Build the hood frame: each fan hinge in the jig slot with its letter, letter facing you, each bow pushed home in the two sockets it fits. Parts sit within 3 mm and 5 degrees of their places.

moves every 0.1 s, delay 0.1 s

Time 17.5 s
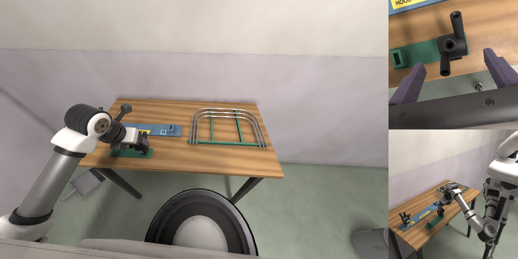C549 R440608326502593537600500495080e416591225

R501529512
R501528511500500500496
R501524510
R500520508500500500464
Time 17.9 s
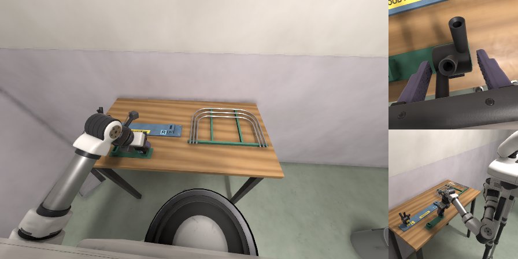C549 R441620331502593537600500495066e416597228

R500511504
hold
hold
R500488500
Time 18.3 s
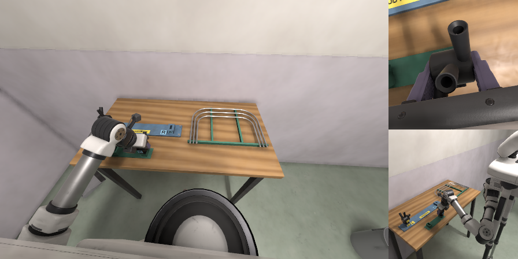C549 R441624332502593537600500495048e417599229

R501475501
R502465503
R505464506
R513471517
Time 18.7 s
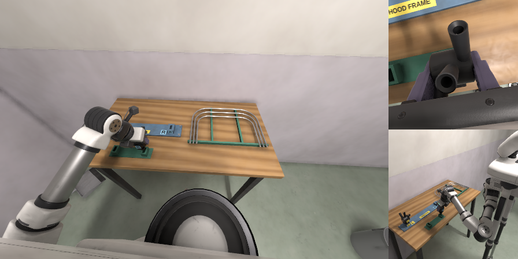C549 R441613333502593537600500495048e415594231

R523482529
R529492537
R531498539
R532500539e501492551
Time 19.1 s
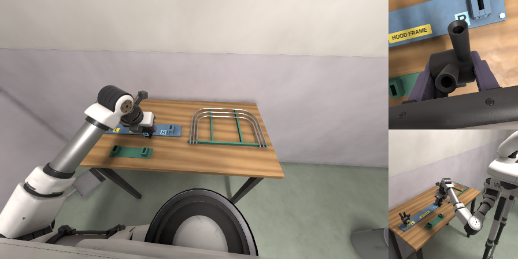C549 R450607345502593537600499495048e412585246

R531500539e504492550
R529500536e506492546
R525501532e508495541
R520503524e508498531
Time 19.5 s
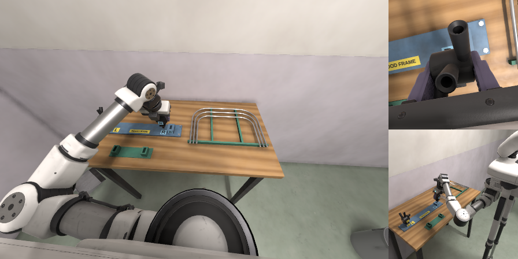C549 R463606361502593537600500495048e413581267

R513505517
R507505508
hold
R500500500
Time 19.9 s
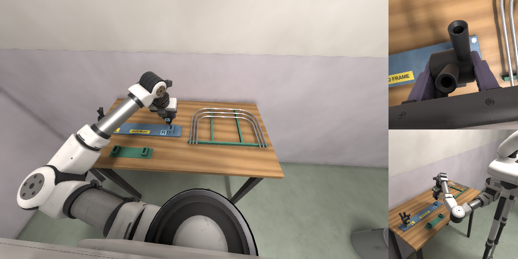C549 R468609367502593537600499495048e415581276

hold
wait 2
R500508500
R500516501
R500518501
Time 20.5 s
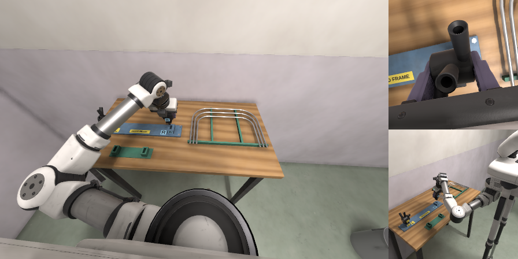C549 R467610367502593537600500495048e415582276

R500515500
R500512499
R500510500
R499506500
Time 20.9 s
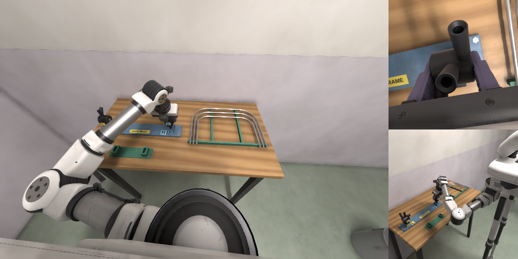C549 R468617367502593537600499495048e415586275

hold
hold
hold
R500504500
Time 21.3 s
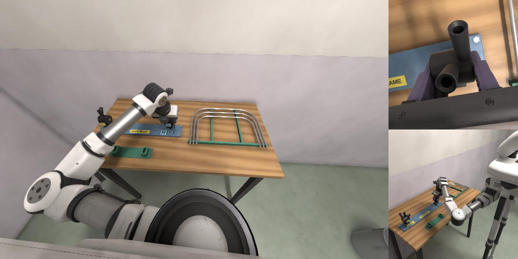C549 R467618367502593537600499495048e415587275

R500508500
R500510500
R500508500
R500506500
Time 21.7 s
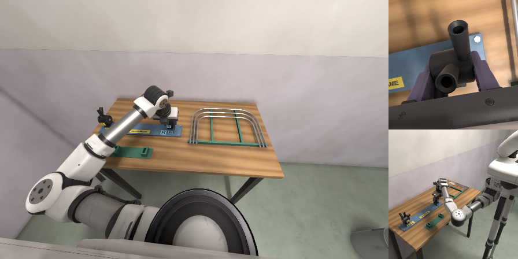C549 R467622367502593537600499495048e415588274

R500504500500500500525
hold
R500503501
hold
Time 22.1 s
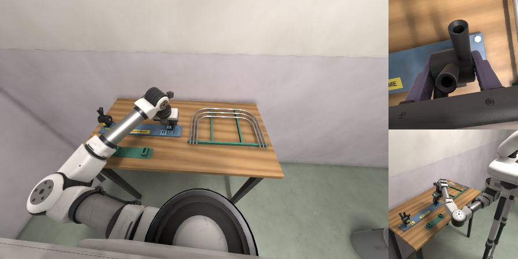C549 R467623367502593537600500495059e415589274

hold
hold
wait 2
R499487494
R499473489
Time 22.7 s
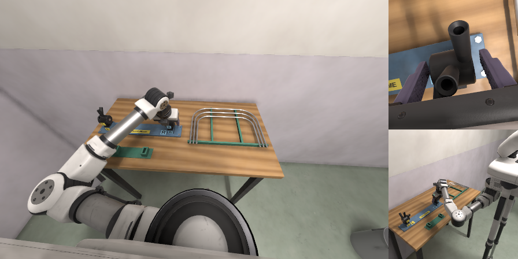C549 R467623368502593537600499495073e415589274

R499460484
R500455483
R506457486499504502500
R514464492499508504500
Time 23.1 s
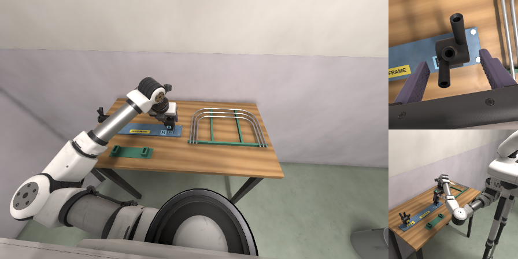C549 R467609362502593538600499495073e414581271

R523481504500513505500
R529497513500516506497
R532506517500517507500
R532507518501518507500
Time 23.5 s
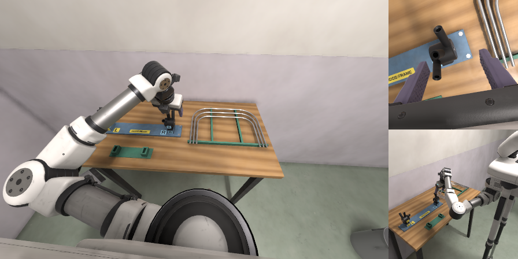C549 R476600362502593537597506479073e416574279

R532506517501518507500
R532506517501518507482e516499532
R532506518501517507500e517497531
R532507518500517506487e517498529
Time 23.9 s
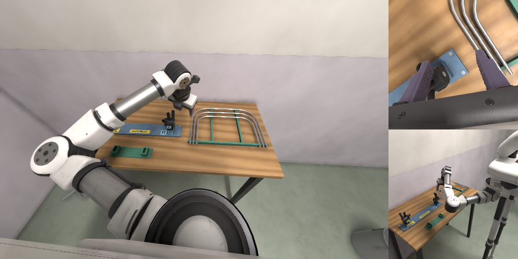C549 R489602370502593537588517455056e422571292

R532506517501517506500
R532506517501518507492
R532506517501518507500
R532506517500517507491
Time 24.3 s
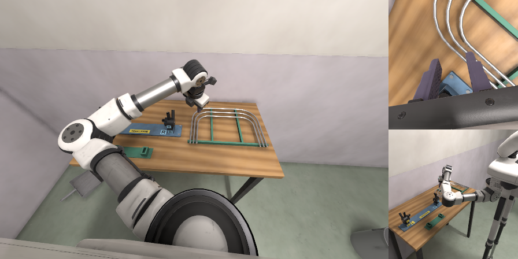C549 R502605377502593537572524435035e430569304

R532506517500517507500
R532506518501518506495
R532506518501518506500
R532506517501517507500
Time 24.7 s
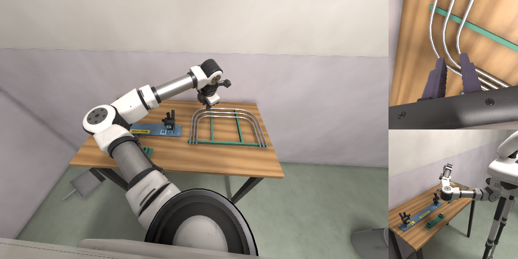C549 R515607385502593536550531419021e440567315

R532506517501517507500
R532506517501517507500
R531506517501518507500
R532506517501518506500
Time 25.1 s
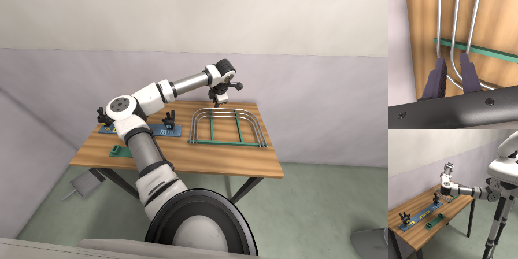C549 R528610392501593537525535410021e451565324

R530510518500516506500
R526514518500514505500
R517519515501509504500
R509520512501505502500
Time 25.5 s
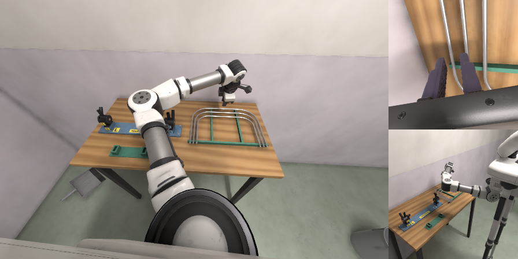C549 R541614399502593536500536407021e463566331

R503513506
R501505502
R500500500
hold
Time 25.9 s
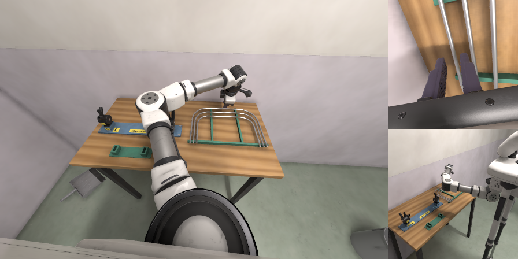C549 R543619403501593537496537407021e466568333

hold
hold
R500510504
R501521509
R501526511
